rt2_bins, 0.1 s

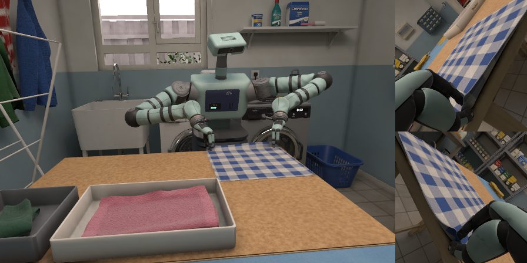R 507 -121 829, 21 10 -97, 88 41 23, 0, tips 13 34 102, 14 46 103, 5 37 60. L 510 162 829, 21 -9 -97, -88 41 -23, 0, tips 15 -35 101, 16 -47 103, 5 -36 59. Base. Camera 1479 -253 1161, -96 8 -25, 9 100 -2

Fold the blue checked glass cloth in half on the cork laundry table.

0 128 128 128 128 128 128 255 128 127 129 127 130 129 128 128 127 128 128 128 128 129 128 255 128 130 129 128 126 129 128 128 127 128 128 128
